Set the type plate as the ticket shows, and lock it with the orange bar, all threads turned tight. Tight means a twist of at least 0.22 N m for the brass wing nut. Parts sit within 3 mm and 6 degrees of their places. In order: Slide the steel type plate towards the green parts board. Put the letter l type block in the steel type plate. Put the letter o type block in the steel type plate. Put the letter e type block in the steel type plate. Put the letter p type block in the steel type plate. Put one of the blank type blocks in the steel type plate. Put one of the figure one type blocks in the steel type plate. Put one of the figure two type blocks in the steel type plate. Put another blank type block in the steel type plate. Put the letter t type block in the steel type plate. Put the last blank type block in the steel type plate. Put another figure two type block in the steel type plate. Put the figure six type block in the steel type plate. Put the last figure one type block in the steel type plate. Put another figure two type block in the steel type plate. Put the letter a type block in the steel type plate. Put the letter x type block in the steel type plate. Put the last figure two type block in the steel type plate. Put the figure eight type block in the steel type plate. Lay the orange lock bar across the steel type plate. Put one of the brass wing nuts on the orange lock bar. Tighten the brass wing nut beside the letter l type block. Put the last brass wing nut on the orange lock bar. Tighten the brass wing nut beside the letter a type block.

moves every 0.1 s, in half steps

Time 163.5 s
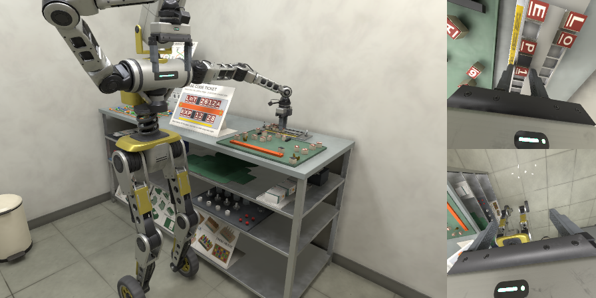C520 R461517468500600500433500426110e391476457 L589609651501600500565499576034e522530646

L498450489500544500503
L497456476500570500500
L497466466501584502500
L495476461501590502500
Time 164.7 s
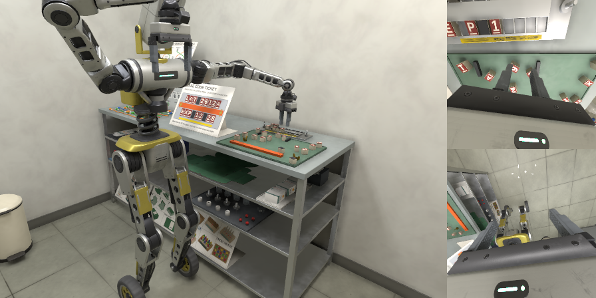C520 R461517468500600500433500426110e391476457 L586599627500600500550500413037e519527649

L496508456500592500500
L494512457500586500500
L494518460500576500500
L496522469500558500500
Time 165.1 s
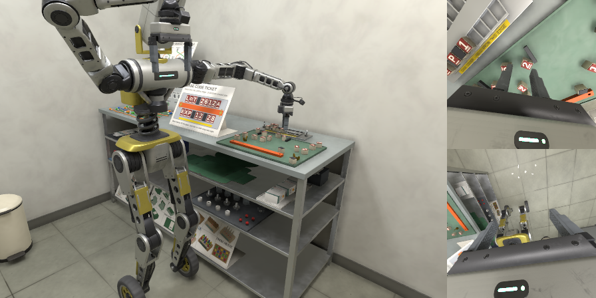C520 R461517468500600500433500426110e391476457 L585602618500600500492500400037e521528647

L497528479500536500500
L498526489500518500500
L500520497
L500510500
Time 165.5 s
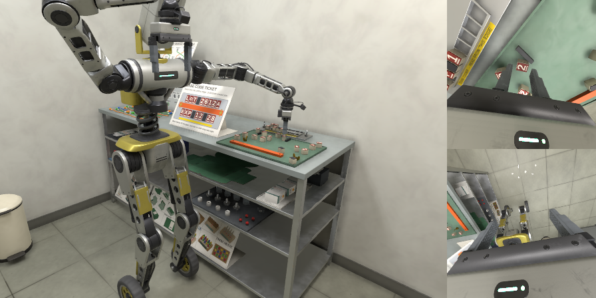C520 R461517468500600500433500426110e391476457 L585606616500600500480500402037e523529645

L500504500
hold
hold
hold
L499514498
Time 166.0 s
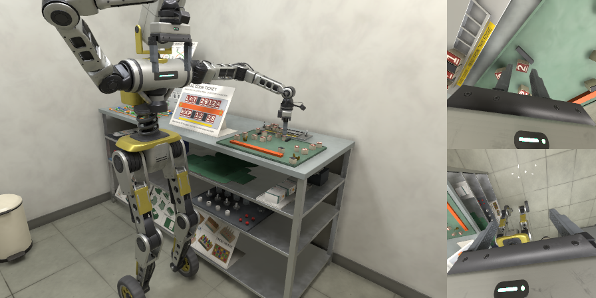C520 R461517468500600500433500426110e391476457 L585607616500600500480500402037e523530645

L497526497500502500500
L497530497
L499526498
L500516500
